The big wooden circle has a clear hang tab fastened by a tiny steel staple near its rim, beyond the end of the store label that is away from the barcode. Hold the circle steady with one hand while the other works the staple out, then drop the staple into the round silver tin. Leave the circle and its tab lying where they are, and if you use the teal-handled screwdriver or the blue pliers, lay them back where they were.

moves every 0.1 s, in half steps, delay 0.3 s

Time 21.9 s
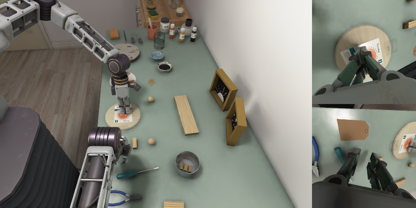C548 R470669339504593538536464586030e453614218 L465681398504595469511469406000e384583461

R493496571543552548500e470560511
R493496571540550553500
R491496569539546556500 L498524499
R491500569537540556500
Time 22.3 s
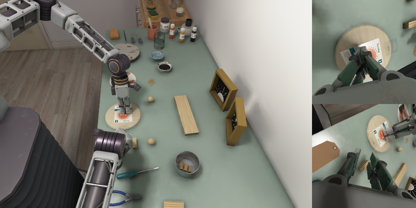C548 R468668354497577563577462551030e448625220 L465681398504595469511469405000e384583461

R491510571534534553500
R493520564524524541500
R493530550513514523500
R497526532507506510500 L499524496
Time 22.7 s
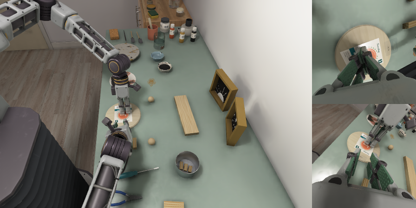C548 R466669369491556582598490518030e440638226 L465681398504595469511469406000e384583461

R496514514
hold
R499498498
hold
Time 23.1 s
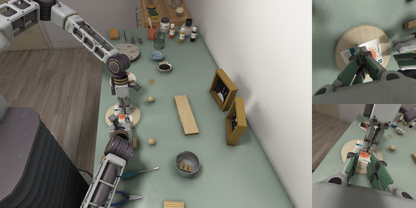C548 R465674377490550586599501511030e437644232 L465681398504595469511469406000e384583460

R500504500500500500492e504496501
R502516499
R502522499
R500520500 L498524499
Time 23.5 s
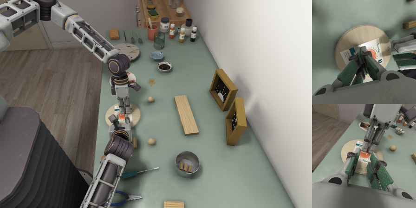C548 R465674377490550586599500511026e437643232 L465681398504595469511469405000e384583460

R500512500
hold
R499504498
L499524496
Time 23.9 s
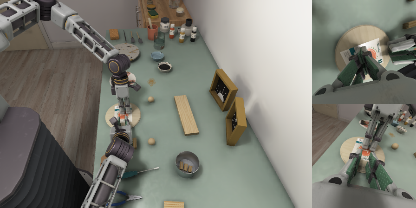C548 R465678377490550586599500511022e437644233 L465681398504595469511469406000e384583461

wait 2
R501504496
R501506496500500500490
R501506496500500500490
R501506496498500499490
R501506498498500499496 L498524499
hold
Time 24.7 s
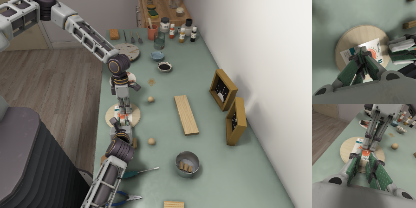C548 R465678377490549587599500511016e436645233 L465681398504595469511469405000e384583460

hold
R501502498
R499498498
R499492498
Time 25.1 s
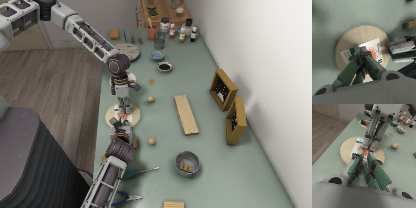C548 R465678377490549586599500512012e436645233 L465681398504595469511469406000e384583460

R499486498
R501478498
R501472498
R500474500 L499524496
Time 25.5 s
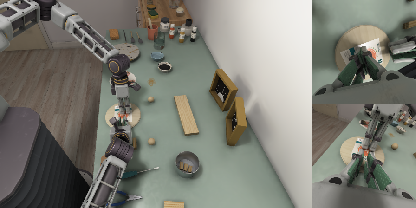C548 R465677376490550586599500511012e437644232 L465681398504595469511469406000e384583461

hold
hold
hold
R501468498 L497504497
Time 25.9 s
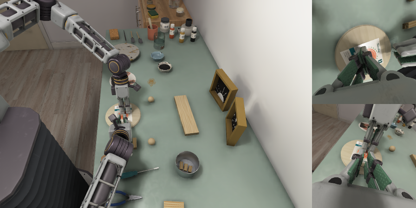C548 R465673377490550586599500511012e438643232 L465681398504595469511469406000e384583460

R507438494e521476492 L497486497
R529420477498500501500 L497466497
R552424456496500499500 L494448500499500498540
R578448436494500500500 L487438512499500498540
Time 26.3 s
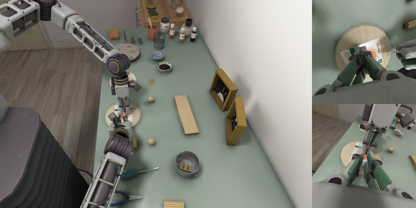C548 R466667376490550586599500511012e440641231 L465681398503595469511469406000e383583461

R595478425494500500500 L479436527500500500540
R605496422494498500500 L472432541500500500540
R605500422491500498500 L469430546501500502540
R601498425491500498500 L472438541501500502522
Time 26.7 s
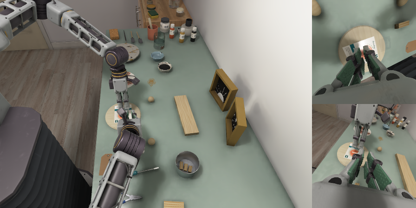C548 R482656365491553584599500511012e444634226 L463669401504595469511469406028e375582462

R601500424491500498500 L475452530
R603500423491500498500e523468506 L486472516
R603498423491502498500e526466511 L495488504
R601498425491502498500e526468520
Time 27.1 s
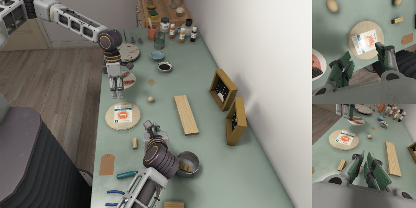C548 R504656349490558581599500512012e447629224 L457657410504595469511469406070e362583463

R594502430491500498500e524470526
R570510447
R544516465496502499500
R518514484498502499500
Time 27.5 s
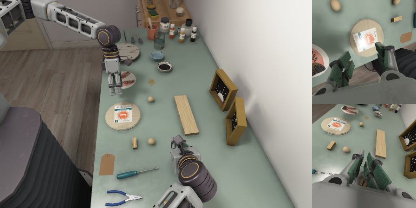C548 R525657334490563577599500512012e452622227 L457656410503595469511469406070e361583463

hold
hold
hold
hold
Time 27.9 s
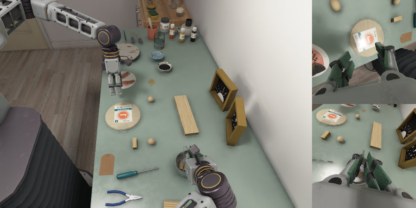C548 R532660330491564576599500512012e453621229 L457656411503595469511469406070e361583463

hold
R497496497
hold
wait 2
R495512497
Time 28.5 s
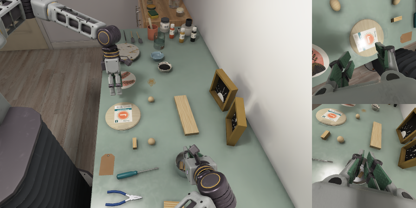C548 R532660329491564576599500511012e453621229 L457656411503595469511469406070e361583463

R495528497
R495536497
R495530497
R495518497
R498504499500500500514
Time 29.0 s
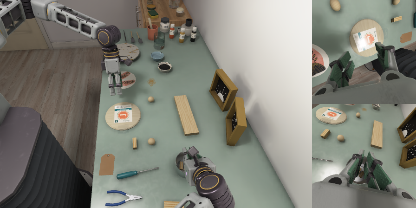C548 R531664329491564576599500511012e452623229 L457656411503595469511469406070e361583463

hold
hold
hold
hold
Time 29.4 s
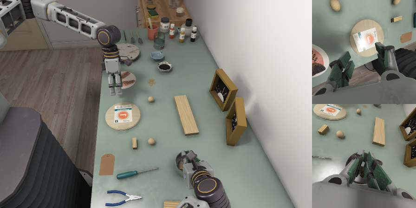C548 R531667329491564576599500511018e451624230 L457656411503595469511469406070e361583463

hold
R495474497
R491450496
R480430495
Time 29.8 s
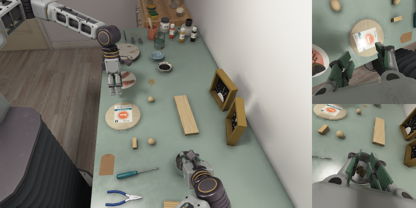C548 R531667329491564576599500511026e451624230 L457656411503595469511469406070e361583463

R467428495500500500540e500480465 L498496499
R450426493500500500540
R437432491500500500540
R444446493500498500534
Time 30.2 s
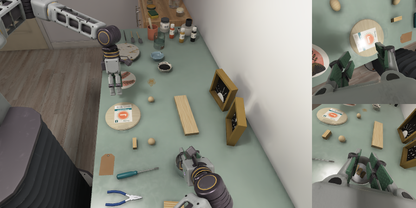C548 R528657329491564576599500511026e451621224 L457656411503595469511469406070e361583463

R459462495
R479480498
hold
hold
